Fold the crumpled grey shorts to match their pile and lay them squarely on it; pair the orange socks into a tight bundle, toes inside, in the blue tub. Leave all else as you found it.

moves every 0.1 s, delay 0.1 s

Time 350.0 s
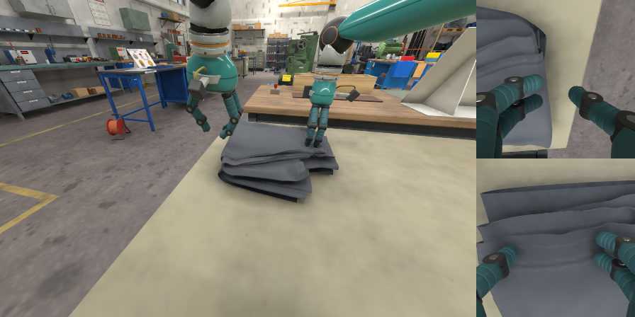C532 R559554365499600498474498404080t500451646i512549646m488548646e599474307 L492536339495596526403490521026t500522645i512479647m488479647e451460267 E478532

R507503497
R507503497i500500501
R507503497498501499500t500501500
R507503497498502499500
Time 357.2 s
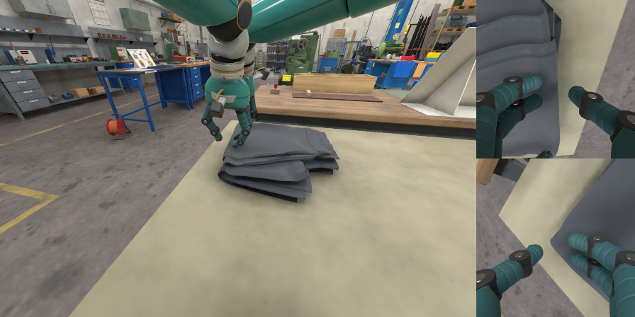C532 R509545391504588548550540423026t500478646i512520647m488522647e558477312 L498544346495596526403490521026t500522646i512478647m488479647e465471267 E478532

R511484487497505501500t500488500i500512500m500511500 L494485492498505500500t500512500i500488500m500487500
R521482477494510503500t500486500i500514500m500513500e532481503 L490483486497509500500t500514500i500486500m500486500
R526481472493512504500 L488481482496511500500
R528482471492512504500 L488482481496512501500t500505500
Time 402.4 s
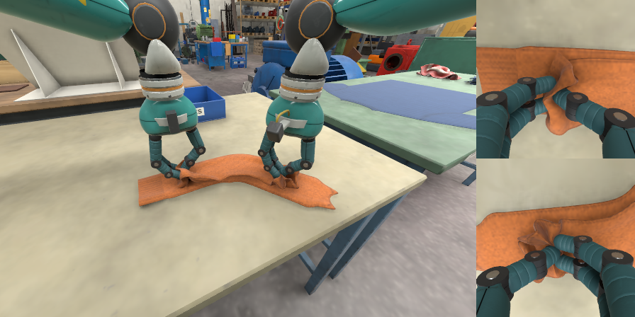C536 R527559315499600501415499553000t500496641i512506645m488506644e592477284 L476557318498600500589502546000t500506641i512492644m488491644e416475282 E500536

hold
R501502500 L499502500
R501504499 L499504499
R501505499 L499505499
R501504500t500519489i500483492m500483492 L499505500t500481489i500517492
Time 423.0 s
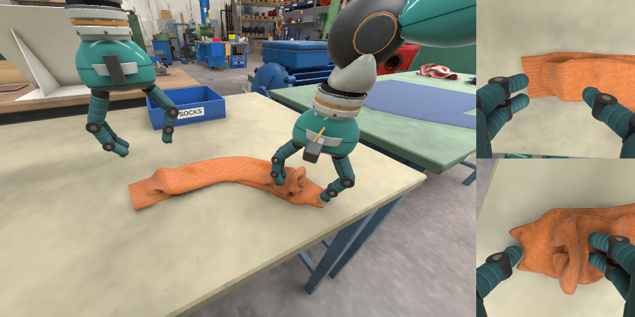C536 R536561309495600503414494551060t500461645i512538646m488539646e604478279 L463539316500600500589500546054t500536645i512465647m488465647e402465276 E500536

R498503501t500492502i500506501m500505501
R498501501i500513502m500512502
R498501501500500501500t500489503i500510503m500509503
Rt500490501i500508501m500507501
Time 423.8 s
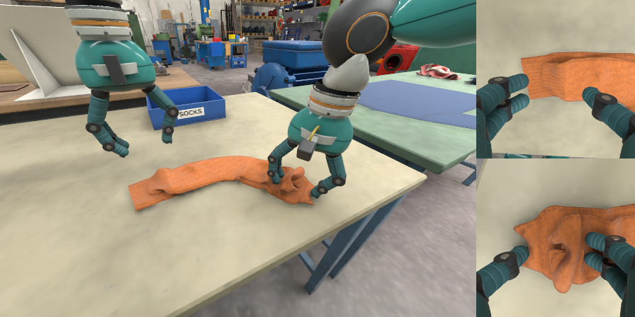C536 R534561310494600503414493551057t500463645i512537647m488537647e603478280 L463539316500600500589500546054t500536645i512465647m488465647e402465276 E500536

R498504501t500507499i500495499m500495499
R498504501t500517497i500488498m500488498
R497504502t500523494i500484496m500484496
Rt500527491i500480495m500479495
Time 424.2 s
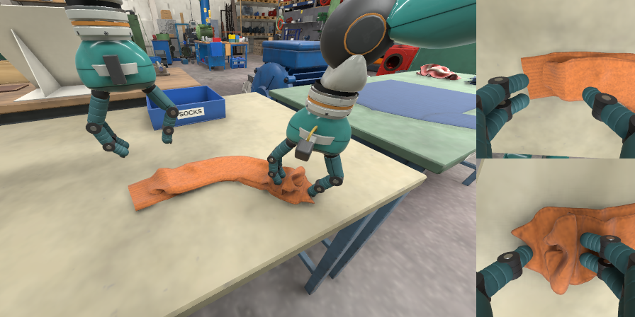C536 R534561310494600504414493551040t500472644i512530646m488530646e603478280 L463539316500600500589500546054t500536645i512465647m488465647e402465276 E500536

R498502501t500521493i500482496m500481496
R498501501500500501500t500489505i500505503m500505503
Rt500482508i500509505m500509505
R498501501t500480508i500511505m500512505
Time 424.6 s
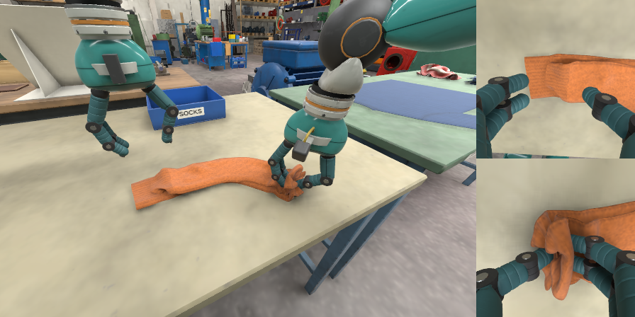C536 R533562311492600504414491551016t500485642i512518644m488518644e602479280 L463538316500600500589500546054t500536645i512465647m488465647e402465276 E500536

R498502500500500501500t500494503i500503503m500504503
R499503500t500503500i500497499m500497499
R500504500500500501500t500511497i500490497m500489497
R499504500t500520493i500483494m500482494
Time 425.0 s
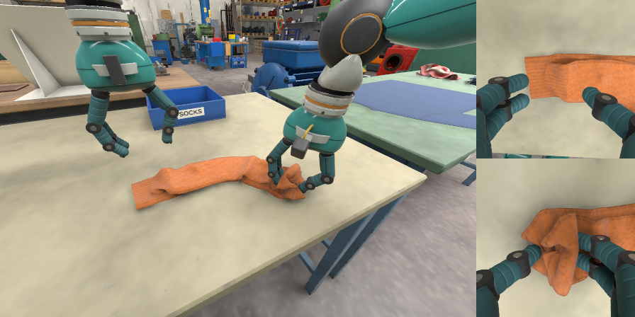C536 R532561311491600505414490551028t500477645i512523647m488523647e602479280 L463539316500600500589500546054t500536645i512465647m488465647e402465276 E500536

R498504500501500501500t500525488i500480492m500479492
R498502501t500522489i500481493m500481493
Rm500484494
R499501501500500501500t500519490i500484494m500483493
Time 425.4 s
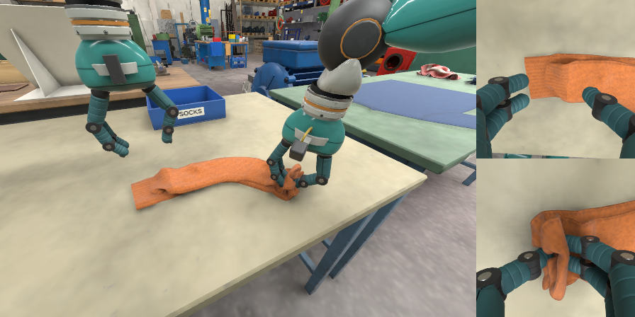C536 R531562311490599506414489551004t500490641i512512643m488512643e602480280 L463539316500600500589500546054t500536645i512465647m488465647e402465276 E500536

R498501501t500520489
R498501501501500501500t500521489i500484493m500483493
hold
R499501501i500484493
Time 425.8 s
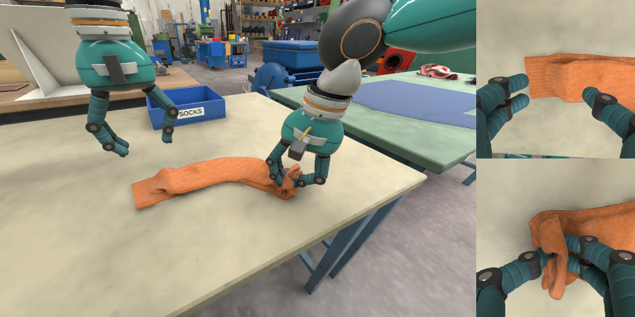C536 R530562312489599507415487550004t500490642i512511643m488512644e602480280 L463539316500600500589500546054t500536645i512465647m488465647e402465276 E500536

Rt500522488i500483493m500482492
R498502501500500501500
Rm500481492
hold
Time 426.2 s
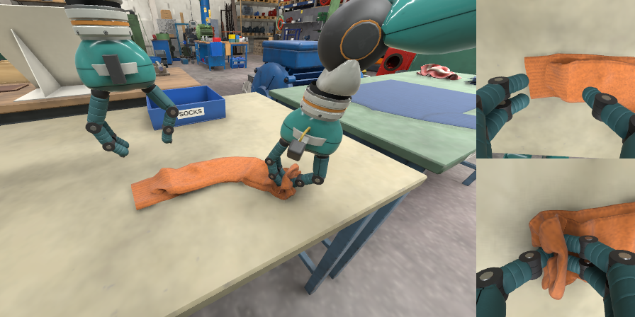C536 R530562312488599507415486550004t500490642i512511644m488512644e602480280 L463539316500600500589500546054t500536645i512465647m488465647e402465276 E500536

hold
Ri500482492
hold
L500500500
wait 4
R498497501499500497500
R497493502497500495500
R496490503496500494500
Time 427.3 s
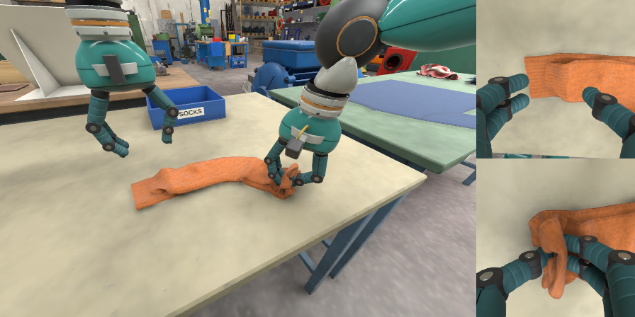C536 R529561312490599506414489550004t500490642i512511644m488511645e601480280 L463539316500600500589500546054t500536645i512465647m488465647e402465276 E500536

R496489502496500494500t500523487m500481491
R494489503496499493500
R493490504495499492500
R491491504495499492500
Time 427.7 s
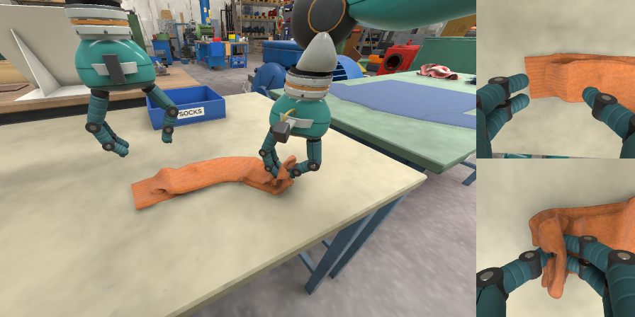C536 R528556313500600500414500550004t500490643i512510644m488511644e595477284 L463538316500600500589500546054t500536645i512465647m488465647e402465276 E500536

R491491504495499492500
R492491504495498492500m500481491
R492491505496498492500
R492492505496499491500
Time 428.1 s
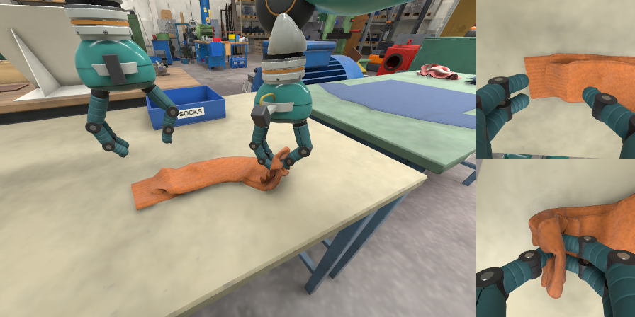C536 R525552315512599493413514548003t500490643i512510644m488511644e584475287 L463539316500600500589500546054t500536645i512465647m488465647e402465276 E500536

R492492504496499492500t500524486
R495495502497499495500
hold
hold
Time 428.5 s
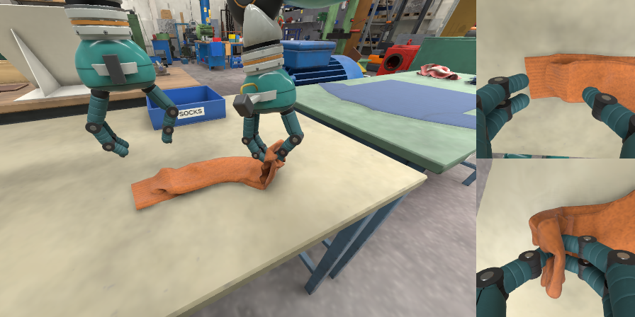C536 R522549316521597489415524546003t500490643i512510644m488510644e574473289 L463539316500600500589500546054t500536645i512465647m488465647e402465276 E500536

hold
hold
hold
R495502503499498499500
R490503505499495498500
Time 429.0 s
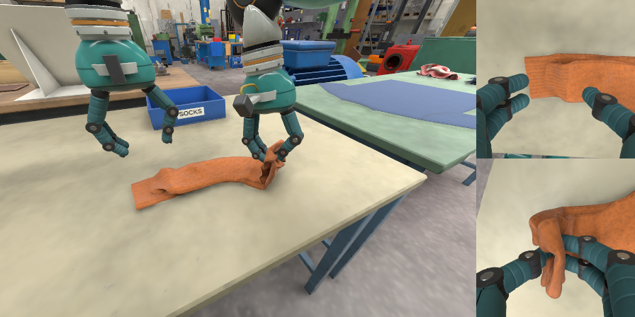C536 R522549316521597489415524546003t500490643i512510644m488510644e574473289 L463539316500600500589500546054t500536645i512465647m488465647e402465276 E500536

R488503506499493497500
R488502506499493497500i500483492
R488502506499494497500
R488503505499494497500
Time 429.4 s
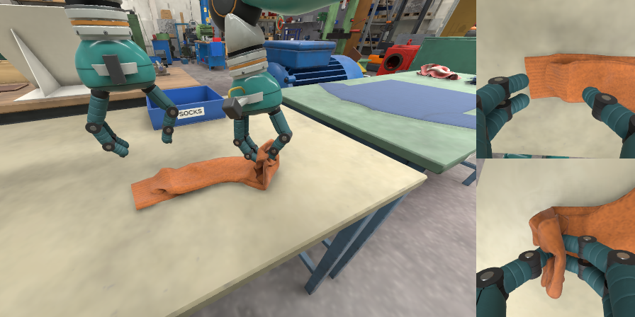C536 R518551319526596489412528539003t500490643i512510644m488510644e566474289 L463539316500600500589500546054t500536645i512465647m488465647e402465276 E500536

R490505504499495498500
R491507503499496499500e484501498
R492508503500496499500
R492507503500496499500
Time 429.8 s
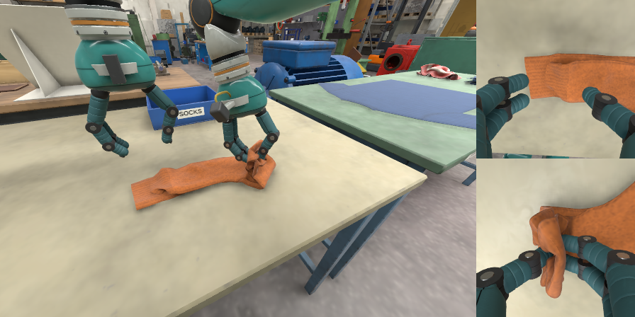C536 R514553321530595489411532532003t500490643i512510644m488510644e557476289 L463539316500600500589500546054t500536645i512465647m488465647e402465276 E500536

R493508503500496499500
R493508503500496499500
R492508503500497499500
R492507503500497499500
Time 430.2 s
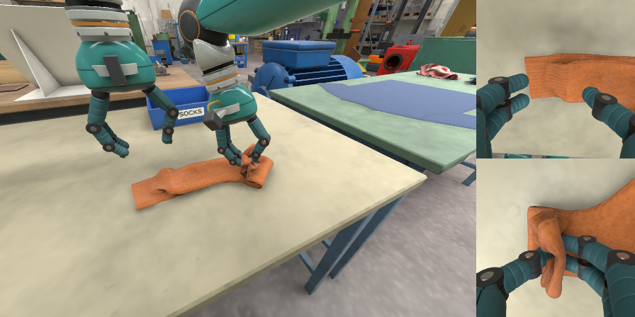C536 R510556322532594491409533526003t500490643i512510644m488510644e551478288 L463539316500600500589500546054t500536645i512465647m488465647e402465275 E500536

R496504502
R499502501500499500500
hold
hold
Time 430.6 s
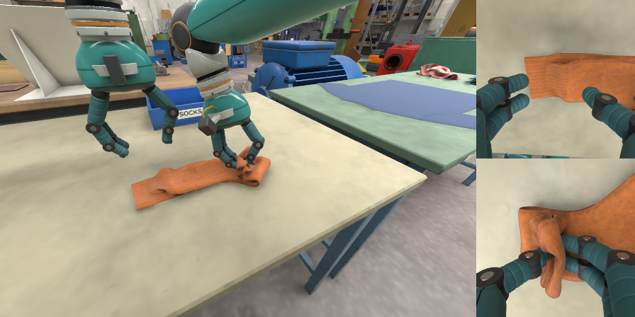C536 R508558323533594492409534524003t500490643i512510644m488510644e548479287 L463539316500600500589500546054t500536645i512465647m488465647e402465275 E500536

Rm500482492
Rt500516492i500490496m500489496
R499500500t500499499i500503500m500502500
Rt500487502i500513502m500512502
Rt500486502i500514502m500514502
Rt500486502i500514502m500514502
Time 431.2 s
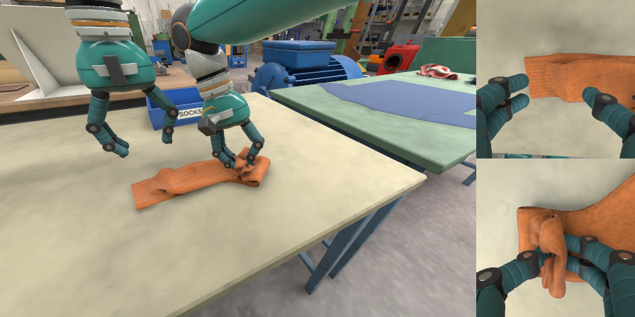C536 R508558323533594492409534524010t500486643i512513644m488513645e547479287 L463539316500600500589500546054t500536645i512465647m488465647e402465275 E500536

Rt500494501i500506501m500506501
Rt500499501i500501501m500501501
Rt500501500m500499500
hold
hold
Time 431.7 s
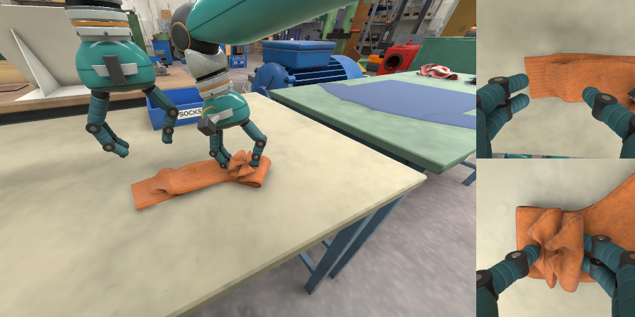C536 R508558323533594492409534524031t500475645i512524647m488524646e547479287 L463539316500600500589500546054t500536645i512465647m488465647e402465275 E500536

hold
R499500501
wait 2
R500500500
R499499500
R497496501500500502500
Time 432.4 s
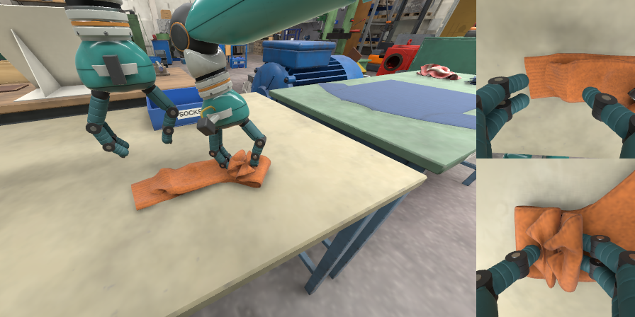C536 R508558323533594492409534524031t500475645i512524647m488524646e547480287 L463539316500600500589500546054t500536645i512465647m488465647e402465275 E500536

R495492502501500504500
R495489502501500504500
R494489502501500504500
R494490502501500504500
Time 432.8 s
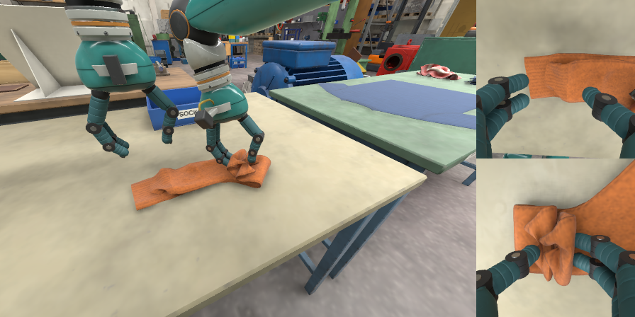C536 R506555324529595493408530524031t500475645i512524647m488524646e548478287 L463539316500600500589500546054t500536645i512465647m488465647e402465275 E500536

R495491502501500504500
R497494501501500503500
hold
hold
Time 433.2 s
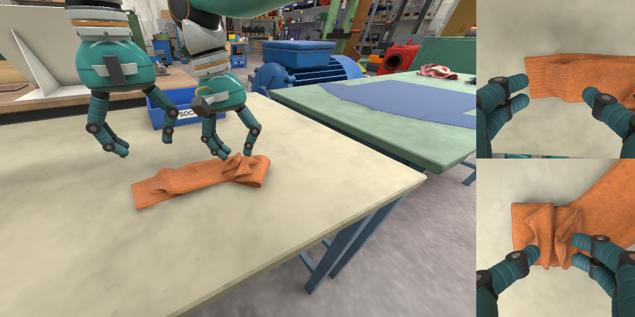C536 R504551324524597494406524524031t500475645i512524647m488524646e550476288 L463539316500600500589500546054t500536645i512465647m488465647e402465275 E500536

hold
R500500500
hold
hold
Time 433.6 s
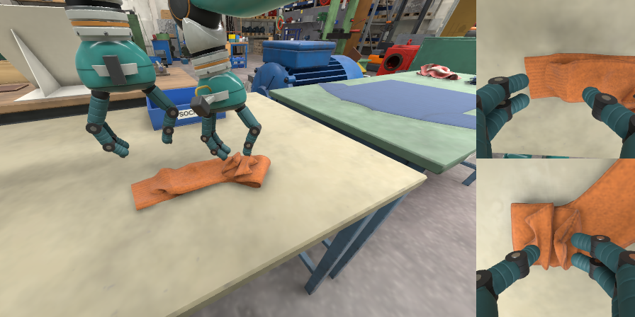C536 R504551324523597494406524524031t500475645i512524647m488524646e551476288 L463539316500600500589500546054t500536645i512465647m488465647e402465275 E500536

hold
R501500500
R502500500500501500500 B501500502
R504500499 B502500504
R505500498500501500500 B502500506
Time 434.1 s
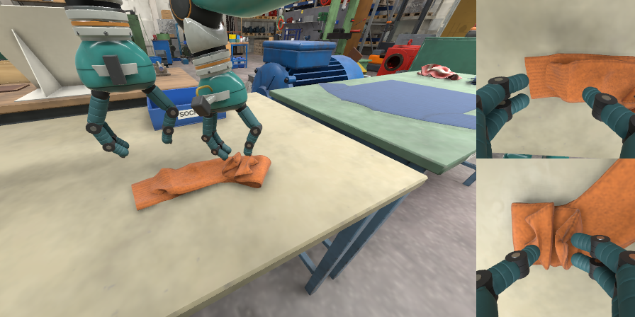C536 R504551324523597494406524525031t500475645i512524647m488524646e551476288 L463539316500600500589500546054t500536645i512465647m488465647e402465276 E500536

R506501498500501500500 B502500508
R508500497500502500500 B503499510
R509499496500503500500 B503499511
R510500496500503500500 B504500512
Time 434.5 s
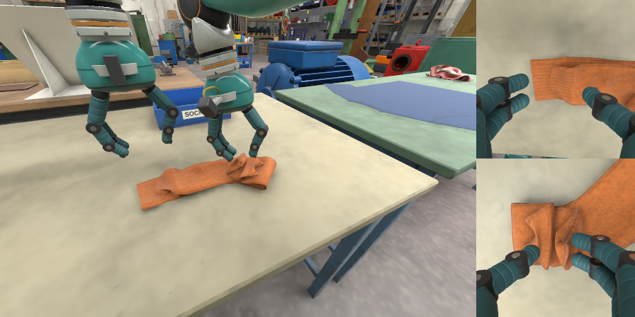C536 R507551323523597494407524527031t500475645i512524647m488524646e555476288 L463539316500600500589500546054t500536645i512465647m488465647e402465276 E500536

R512500495500503500500 B505500514
R512500495500503500500 B505500516
R514500495499503500500 B505499517
R515500493499504500500e517496501 B506499518
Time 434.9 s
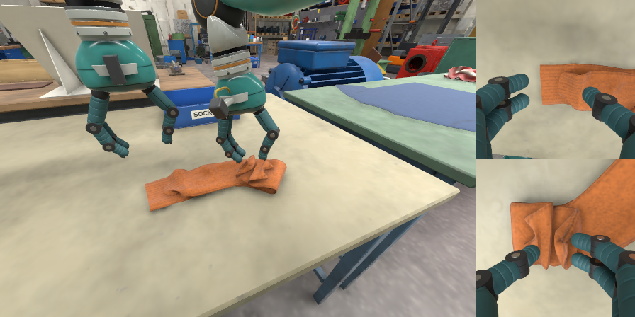C536 R512551321523597493408524531031t500475645i512524647m488524646e562475289 L463539316500600500589500546054t500536645i512465647m488465647e403465276 E500536

R516500492500504500500e518495500 B506499519
R516500492500504500500e519496499 B506500520
R517500491500504500500 B507500522
R517501490500505500500 B507499523
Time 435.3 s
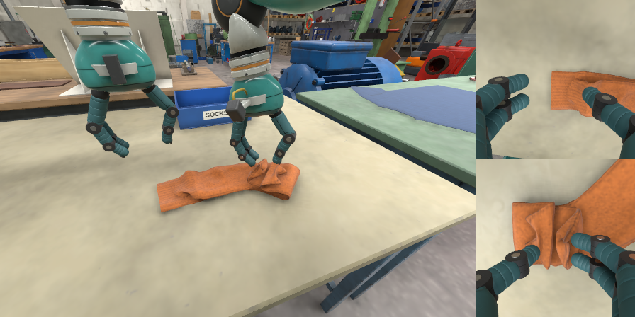C536 R519551318522597491410524537031t500475645i512524647m488524646e570474288 L463539316500600500589500546054t500536645i512465647m488465647e403465276 E500536

R518501491499505500500 B507499523
R519500490499505500500 B508499523
R518499489500505500500 B508499524
R518500489500505500500 B508499525
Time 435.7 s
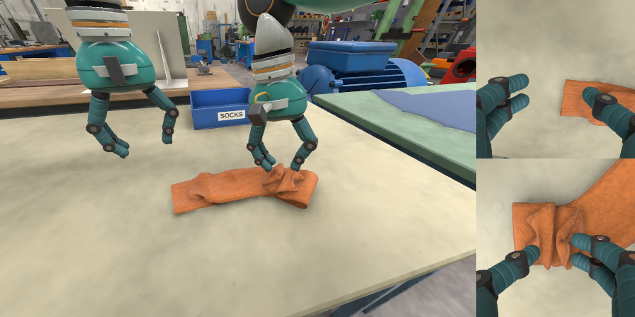C536 R527551313521597489413524543031t500475645i512524647m488524646e579473287 L463539316500600500589500546054t500536645i512465647m488465647e403465276 E500536

R518500488500505500500 B508500525
R518500487500505499500 B508500524
R517500488500505499500 B508499524
R517500488499505500500 B507499524
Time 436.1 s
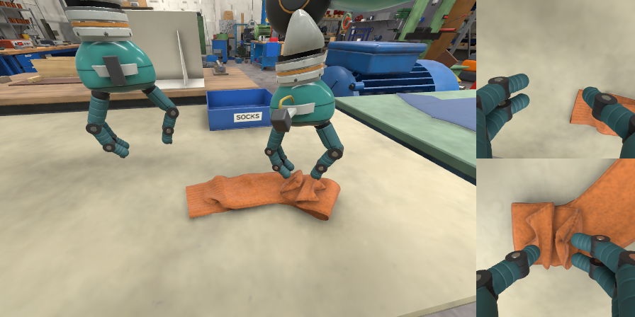C536 R535551308521597488417524550031t500475645i512524647m488524646e588472285 L463539316500600500589500546054t500536645i512465647m488465647e403465276 E500536

R518500487499504500500 B507499524
R516500487500504500500 B507499524
R515500487500505500500e517495494 B508499524
R515500488500505500500 B507500522
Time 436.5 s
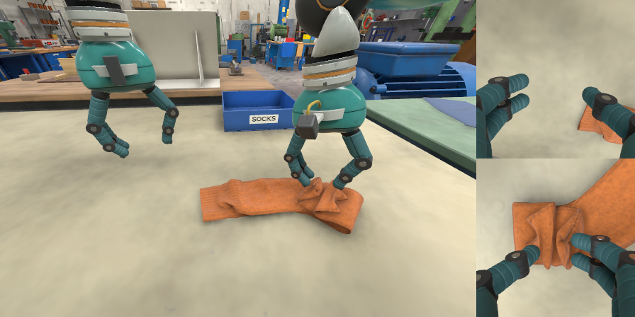C536 R542551303520597487420524555031t500475645i512524647m488524646e596472282 L463539316500600500589500546054t500536645i512465647m488465647e403465276 E500536

R515500488500504500500 B507500521
R513500488500504500500 B507499520
R512500488499504500500 B506499520
R512501489499504500500 B505499518
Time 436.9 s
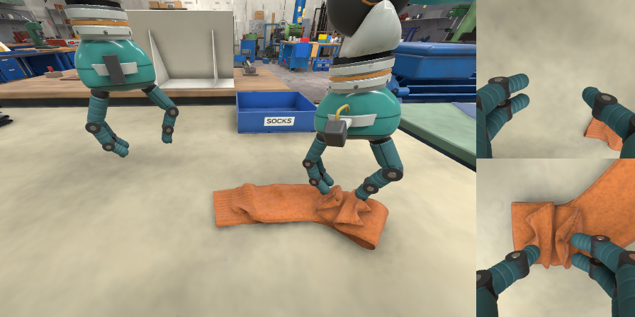C536 R548551297519597486424524560031t500475645i512524647m488524646e603470280 L463539316500600500589500546054t500536645i512465647m488465647e403465276 E500536

R510500490500503500500 B505500516
R509499490500503500500 B505500515
R508500491500503500500 B505500514
R507501492500502500500 B504499513
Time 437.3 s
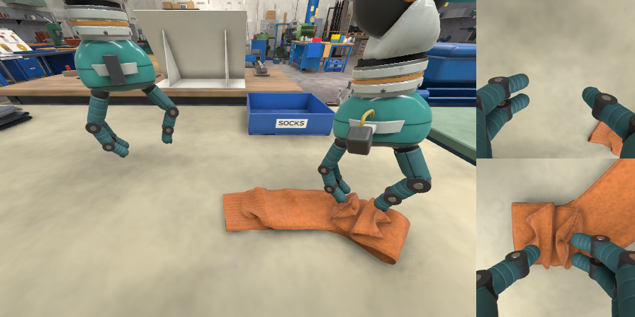C536 R552551293518597484427524564031t500475645i512524647m488524646e608469277 L463539316500600500589500546054t500536645i512465647m488465647e403465276 E500536

R507500493500502500500 B503499511
R506500494 B503500509
R504500495500502500500 B502500507
R502500497 B502500505
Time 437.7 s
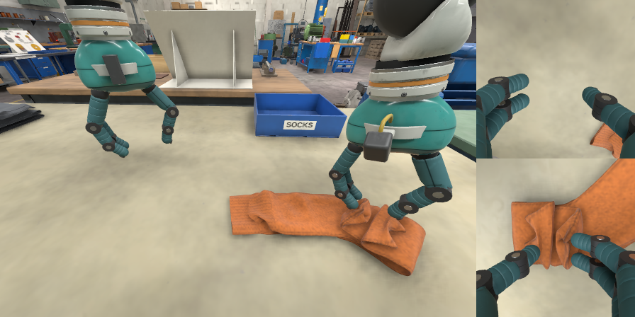C536 R555551290517597484428524566031t500475645i512524647m488524646e611469275 L463539316500600500589500546054t500536645i512465647m488465647e402465276 E500536

R502500498 B501500504
hold
hold
hold
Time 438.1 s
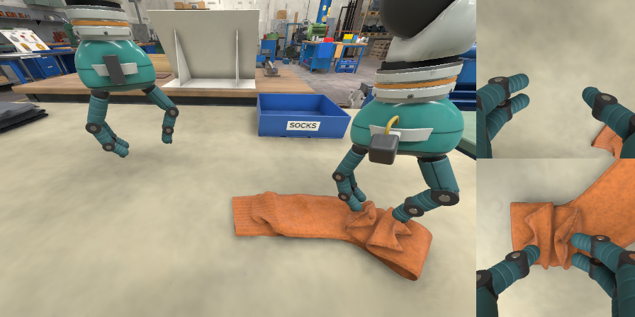C536 R555551289517597484429524566031t500475645i512524647m488524646e612469275 L463539316500600500589500546054t500536645i512465647m488465647e402465275 E500536

hold
hold
E490502
E465507
E434514
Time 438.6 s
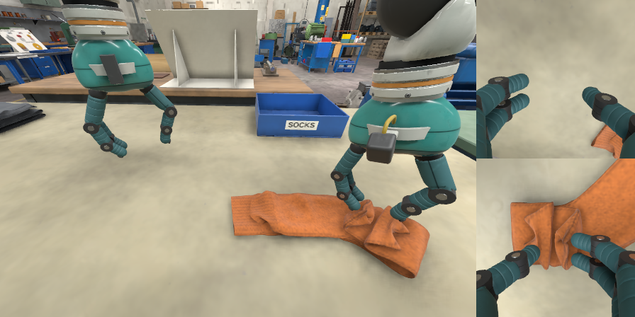C536 R554551290518597484428524565031t500475645i512524647m488524646e611469277 L462539315500600500588500548054t500536645i512465647m488465647e401465274 E499536

E410519
E406520
E423517
hold
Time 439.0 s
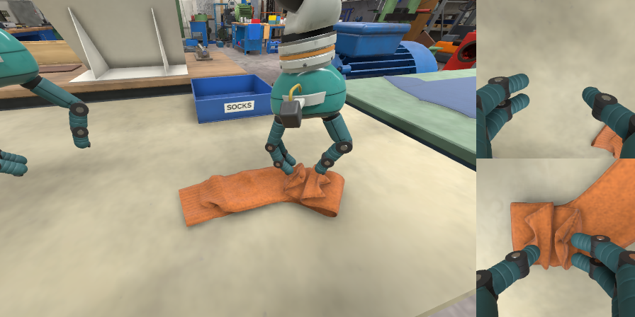C540 R529549304522597491410524536031t500475645i512524647m488524646e587467311 L434537295500600500566500575054t500536645i512465647m488465647e392463235 E479541

hold
hold
hold
hold
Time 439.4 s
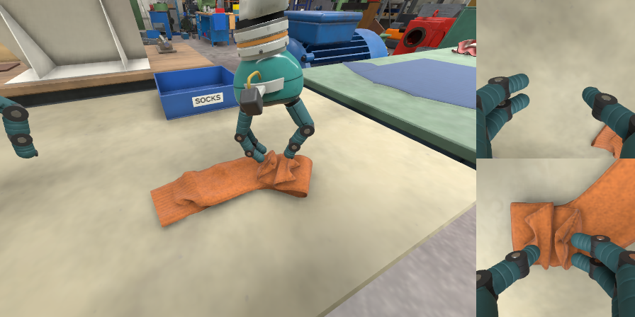C542 R521549306523597494406524525031t500475645i512524647m488524646e577467320 L427536287500600500557500582054t500536645i512465647m488465647e392462222 E472542

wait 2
R506500498501500504500t500494500i500506500m500506500
R511500497503500509500
R514500496503500511500
R514500495503500511500
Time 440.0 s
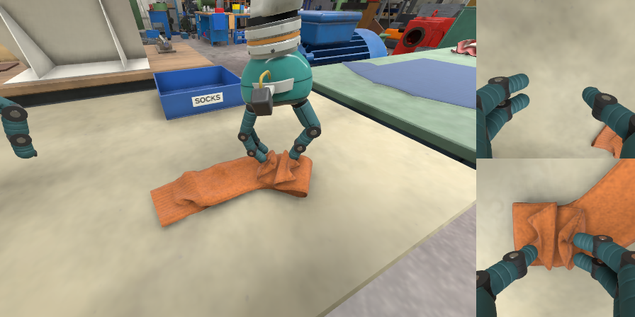C542 R523549306517599496405517526039t500471645i512527647m488527646e583466319 L427536287500600500557500582054t500536645i512465647m488465647e392462222 E472542

R513500496503500510500
R513500496503500510500
R513500496503500511500
R513500496503500511500
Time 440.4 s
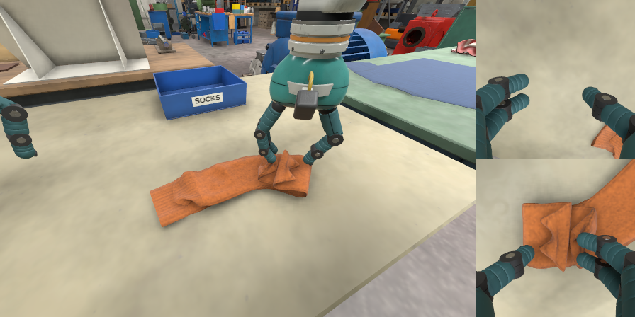C542 R528549304501600500403501526043t500469645i512530647m488530646e597464315 L427536287500600500557500582054t500536645i512465647m488465647e392462222 E472542

R514501496503499511500
R513501496503499510500
R509504497502500507500
R504507498501500504500
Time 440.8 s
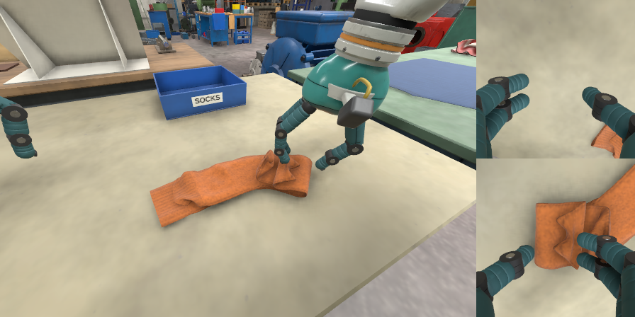C542 R533549302485599504404484525043t500469645i512530647m488530646e611462308 L427536287500600500557500582054t500536645i512465647m488465647e392462222 E472542

R501509500501500503500
R501510500501500503500
R502510500501500503500
R502509500501500503500
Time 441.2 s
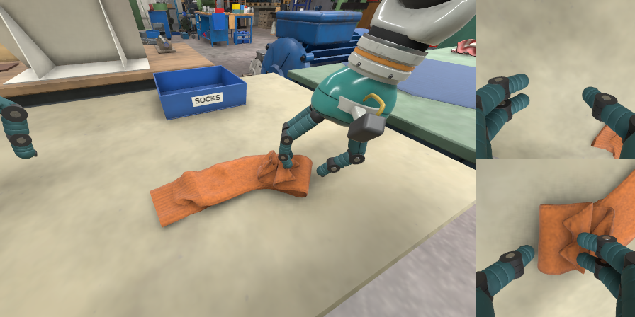C542 R534552302479598506405479525043t500469645i512530647m488530646e614463306 L427536287500600500557500582054t500536645i512465647m488465647e392462222 E472542

R501508500
R500508500
R499509500
R500508500
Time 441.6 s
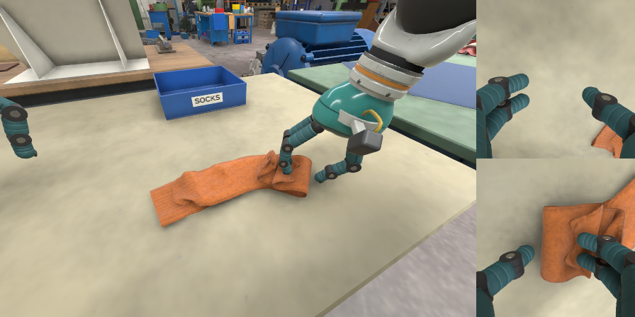C542 R535556302477597506406476525043t500469645i512530647m488530646e615465305 L427536287500600500557500582054t500536645i512465647m488465647e392462222 E472542

R500505500
hold
hold
R500504500t500498502
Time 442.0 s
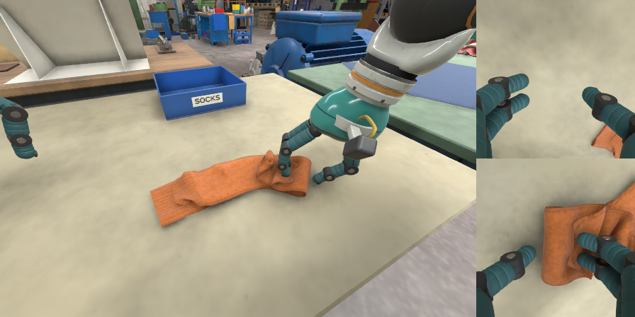C542 R535557302477597506406477525041t500471644i512530647m488530646e614466306 L427537287500600500557500582054t500536645i512465647m488465647e392462223 E472542

Rt500497502
hold
Rt500499501i500498500m500499500
R499504500500500502500t500505499i500494499m500495499
R498504501500500503500t500512497i500489497m500490498
R497504501501500504500t500522493i500482495m500482496
